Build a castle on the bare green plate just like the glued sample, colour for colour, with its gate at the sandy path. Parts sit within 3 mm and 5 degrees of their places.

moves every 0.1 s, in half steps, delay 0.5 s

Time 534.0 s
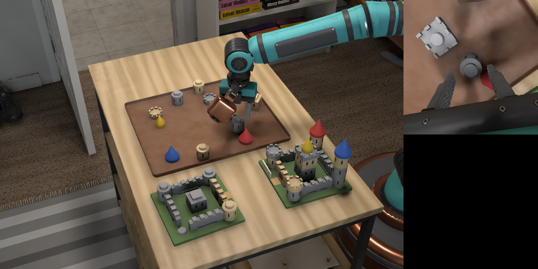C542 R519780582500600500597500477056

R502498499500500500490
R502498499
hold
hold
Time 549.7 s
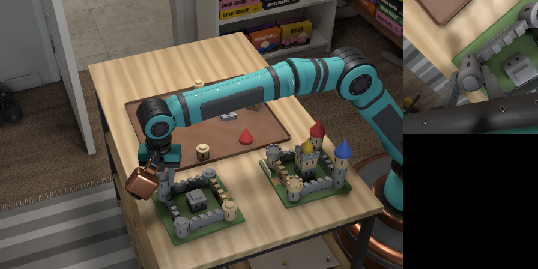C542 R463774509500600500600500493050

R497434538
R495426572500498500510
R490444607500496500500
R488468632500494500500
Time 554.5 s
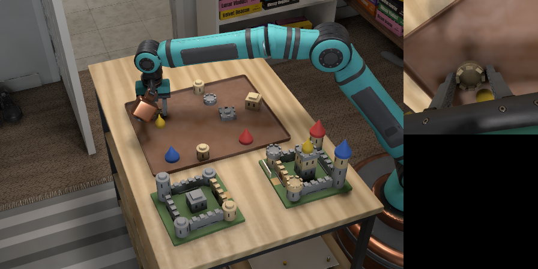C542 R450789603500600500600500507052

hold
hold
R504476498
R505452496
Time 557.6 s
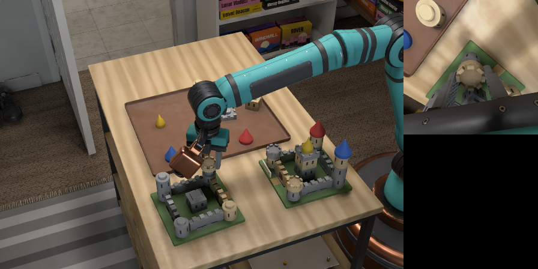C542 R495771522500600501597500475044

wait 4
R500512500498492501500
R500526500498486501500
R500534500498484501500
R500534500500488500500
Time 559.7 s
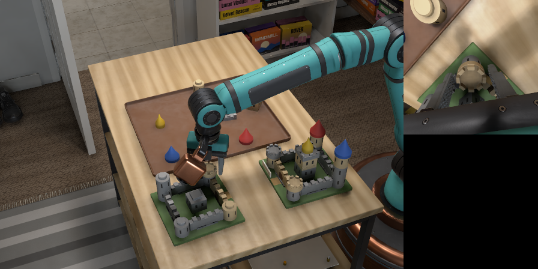C542 R495777523500600500598500482059

R566500639500510500500
R565502642502510499500
R565504642502510499500
R565504642502510499500
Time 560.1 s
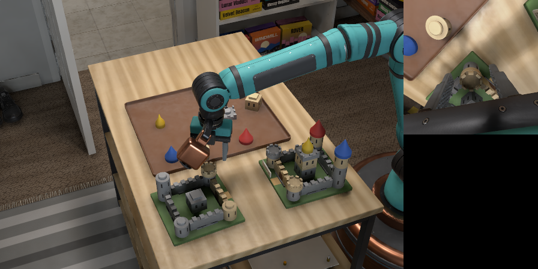C542 R500768533500600500598500481063

R566504641502510499500
R566504641502510499500
R566504641502510499500
R564504640502510499500
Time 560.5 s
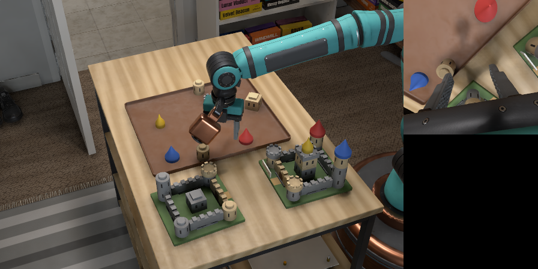C542 R509768555500600499597500475063

R564502640501510502500
R563506638502510499500
R562510632503510501500
R553520610502508499500
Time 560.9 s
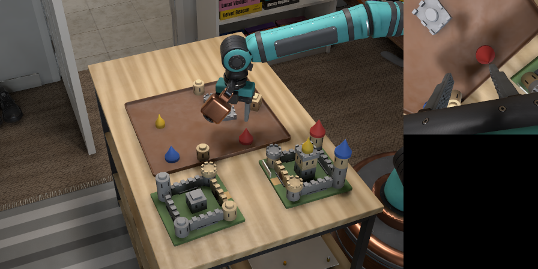C542 R519769577500600499595500470063

R539526583
R524522550502504499500
hold
hold
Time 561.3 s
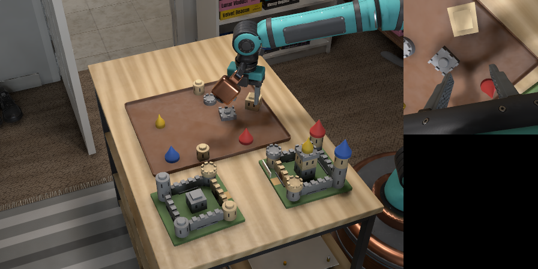C542 R528770599500600499594500465063

hold
hold
hold
hold
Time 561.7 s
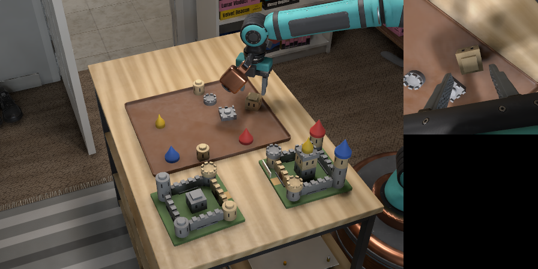C542 R534774612500600499593500462063

R503498497
hold
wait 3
R503510497
R503524497
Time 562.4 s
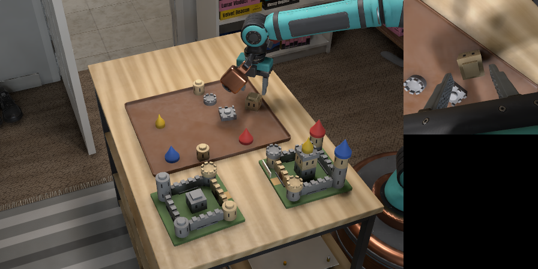C542 R534774612500600500592500462063

R503544497
R502554499
R502552499
R502544499
R502526499
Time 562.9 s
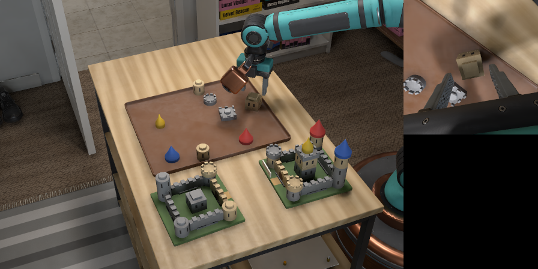C542 R534776612500600500592500462063

hold
hold
R502500499500502500490
hold
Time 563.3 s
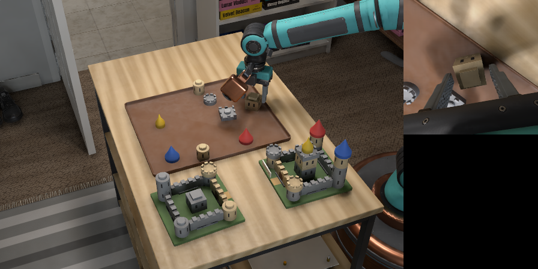C542 R534784612500600500592500462063

hold
hold
R502498499500500500482
hold
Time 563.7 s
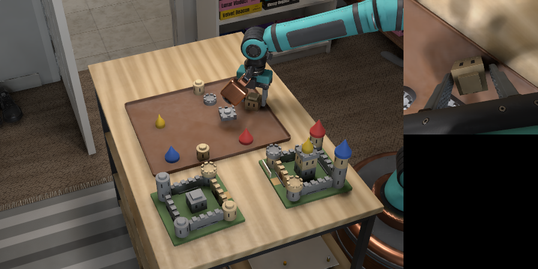C542 R534786612500600500592500462054

hold
hold
hold
hold
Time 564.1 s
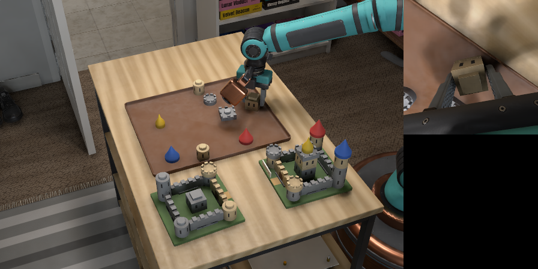C542 R534786612500600500592500461045

R503480497
R501458493
R495428478501502502500
R484410459501506502500
R470416428500514500500
R458436400500520500500
R449462378500524500500
R444476367498526501500
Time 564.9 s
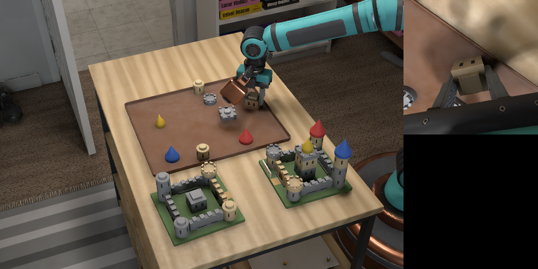C542 R534783612500600500592500461045

R442484364498526501500
R442488364498526501500
R442488364498526501500
R444490363498526501500
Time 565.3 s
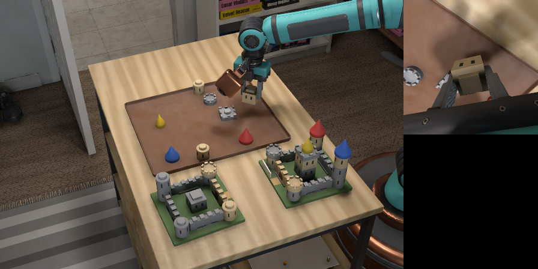C542 R529771601500600500589500454045

R442488364498526501500
R442488364498526501500
R442488364498528501500
R442488364498528501500
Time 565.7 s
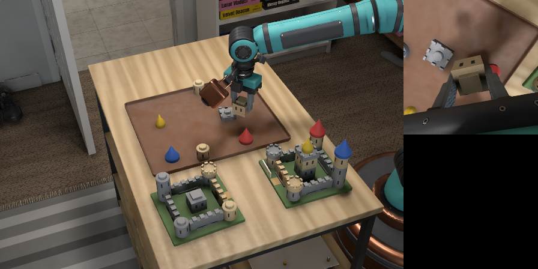C542 R520769580500600501582500442045

R442490364498528501500
R442490364500526500500
R442490364500526500500
R442488364500526500500
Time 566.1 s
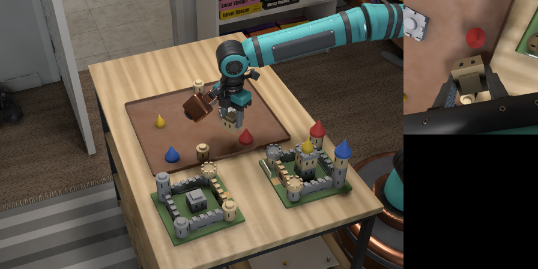C542 R511767559500600500573500431045

R442488364498526501500
R443490365498526501500
R444494367498526501500
R447500375498524501500
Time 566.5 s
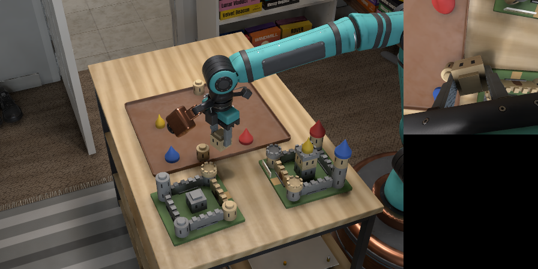C542 R502766538501600500561500421045

R457512397500520500500
R470522426500516500500
R483522457
hold
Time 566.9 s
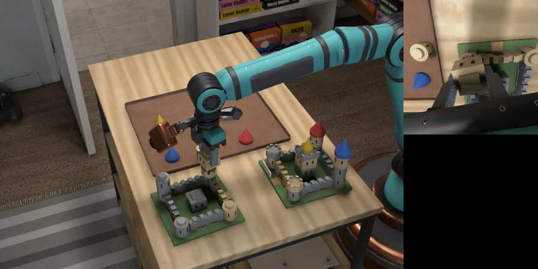C542 R493764516500600500550500413045

hold
hold
hold
hold
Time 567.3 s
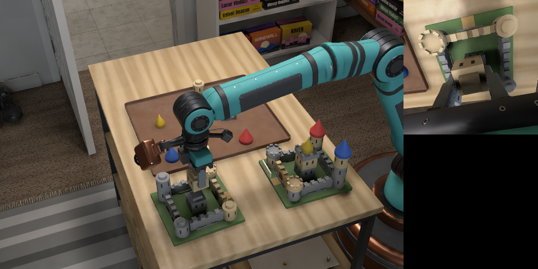C542 R486767501501600500540500408045

hold
hold
R502496504
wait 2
R500512504
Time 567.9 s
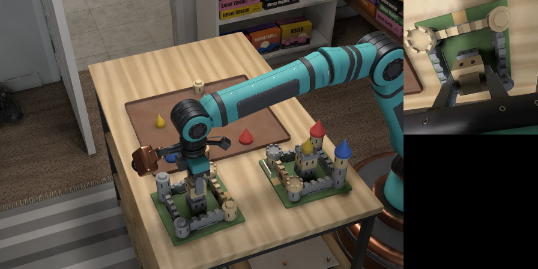C542 R486768499501600500539500408045

R501526506
R501534506
R502532504
R501522502
R502514504501500502513
hold
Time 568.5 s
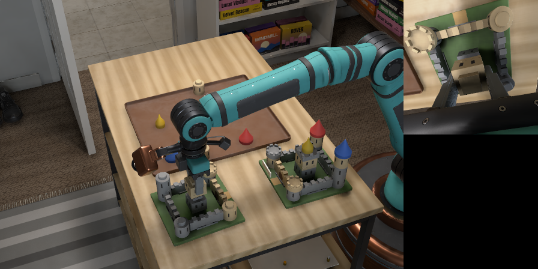C542 R486770499500600500539500408045

hold
hold
R500494500
R501478502
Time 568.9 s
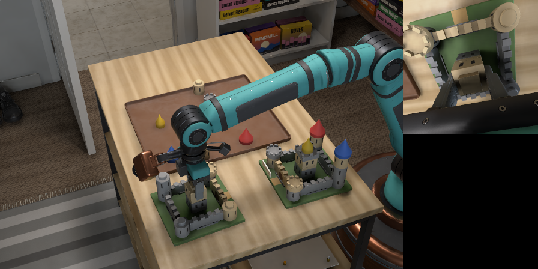C542 R485774500500600500539500408058

R502458505
R504432524
R506418550500500500497
R509434586
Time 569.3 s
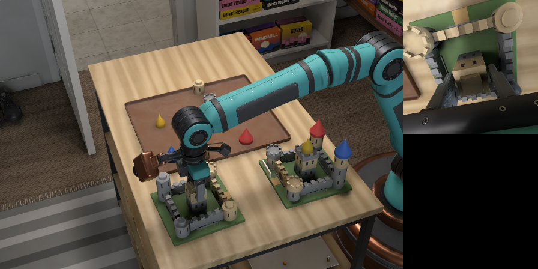C542 R486774500500600500539500408058

R513462614
R516490635
R516508641
R518514645
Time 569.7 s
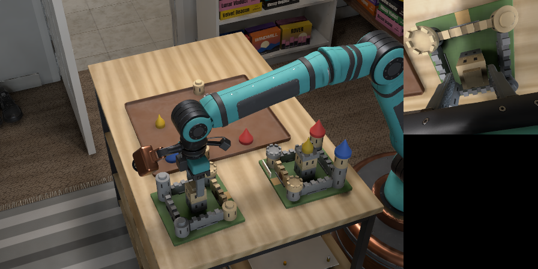C542 R486767502500600500539500408055

R517520643
R517528639
R517538628
R513548599
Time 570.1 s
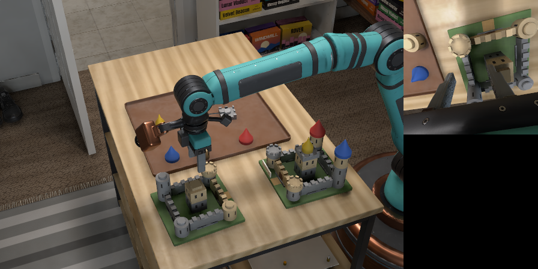C542 R487763521500600500538500408055

R509550566
R506538534
hold
hold
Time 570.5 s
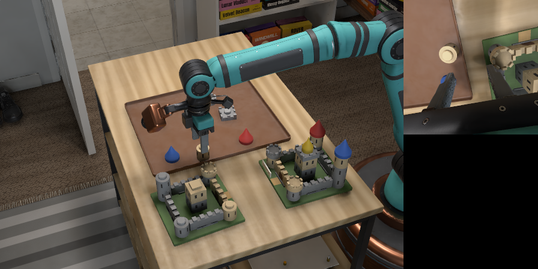C542 R489767543500600500539500408055

hold
R502498499
hold
hold
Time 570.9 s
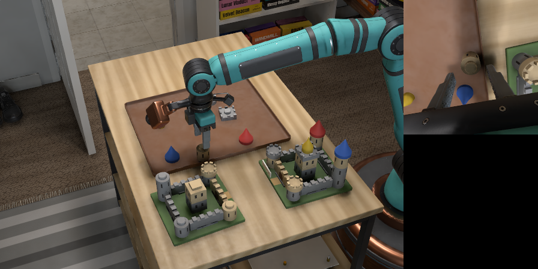C542 R490774551500600500538500408055

hold
hold
R501498497
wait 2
R503510497
R503524497
R504542494
R502554495
R503554497
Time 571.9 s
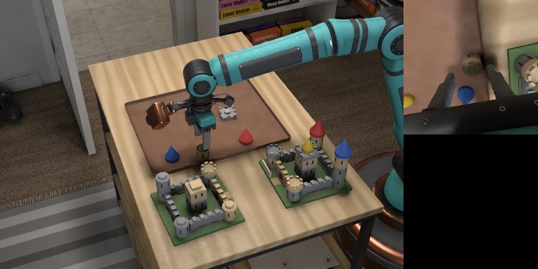C542 R490774551500600500539500408055

R502546499
hold
R503512501
hold
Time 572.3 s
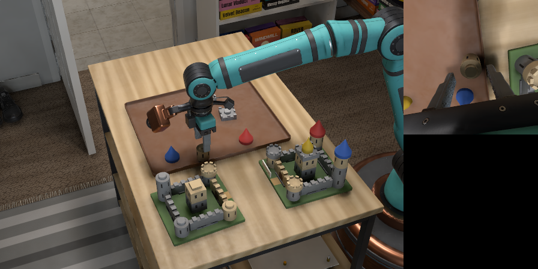C542 R490779550500600500539500408055

R502498499500502500491
R502498499
hold
hold
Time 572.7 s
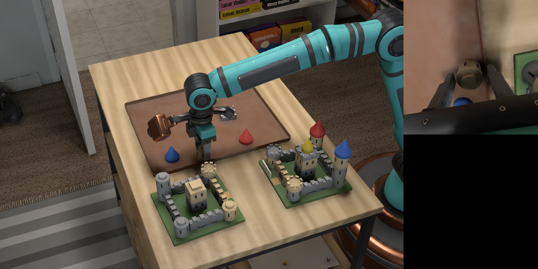C542 R490786550500600500539500408055

R502498499500500500482
hold
hold
hold
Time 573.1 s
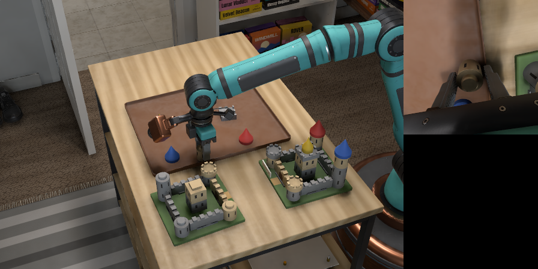C542 R490786550500600500538500407046

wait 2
R502480499
R502456499
R502418499
R503390497
R497374477
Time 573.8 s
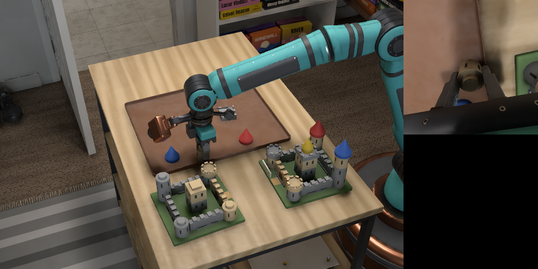C542 R490786550500600500538500407038

R492378451500502500500
R485408415500504500500
R478440385500506500500
R475470363500506500500
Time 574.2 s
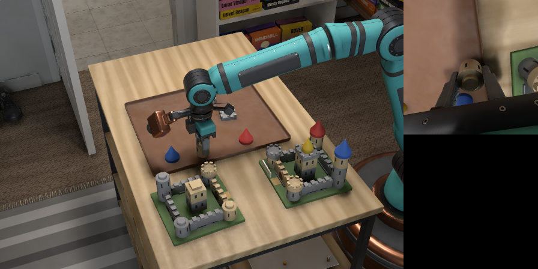C542 R490777550500600500538500407038

R473484354498506501500
R472492353498506501500
R472492353498506501500
R472494353498506501500
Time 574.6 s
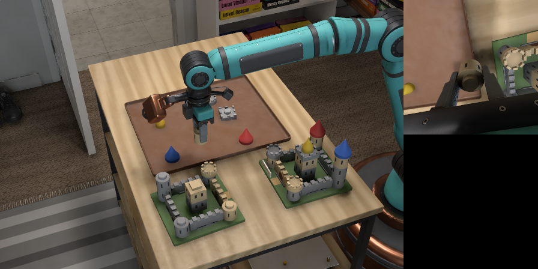C542 R488761540500600500536500407038

R472496353500506500500
R472496353500506500500
R471500355500506500500
R473512359498506501500
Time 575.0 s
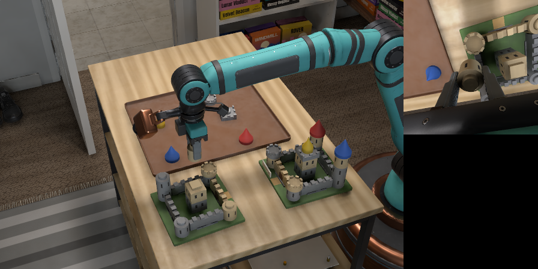C542 R484759517500600500533500406038

R477528373498506501500
R483546407
R491554445498504501500
R496542476
